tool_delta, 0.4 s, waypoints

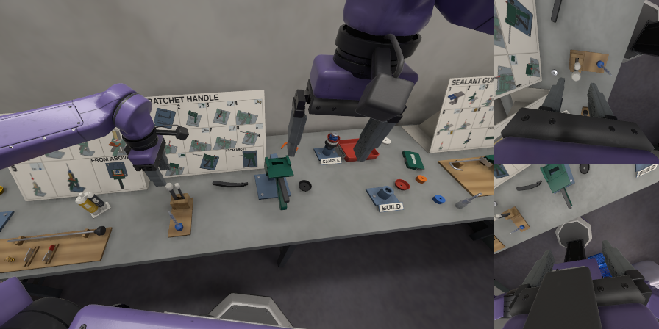R 122 205 209, 0 100 0, 100 0 -10, 94. L -237 422 323, 0 100 -1, 5 -1 -100, 45. Base. Camera 607, 0 76 65, 100 0 0

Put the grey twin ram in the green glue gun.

R500500500 L499500519501500492503 B500500500
